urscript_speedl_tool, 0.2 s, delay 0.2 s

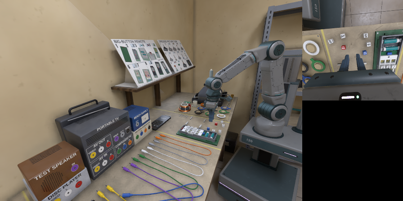R 335 424 763, 0 100 0, -57 0 -82, 21. Base. Camera 479, -3 33 94, 100 9 0

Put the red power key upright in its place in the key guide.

speedl(in_tool([0.020, -0.026, 0.041, 0.00, 0.00, 0.00]), a=5)
rq_move(205)
set_base([0.000, 0.000, 0.00])
